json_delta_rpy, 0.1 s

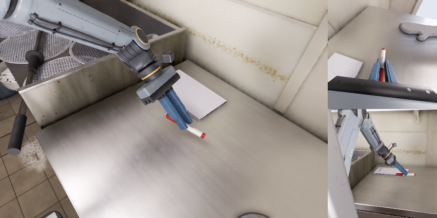R 772 -159 62, 18 -67 -72, -97 -22 -4, 16. Camera 441 -428 545, 47 52 -71, 76 -65 3

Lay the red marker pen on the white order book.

{"arm": {"position": {"x": 19.0, "y": 16.1, "z": 5.5}, "rotation": {"roll": 0.3, "pitch": 0.2, "yaw": 6.0}, "grip": 0.01}}
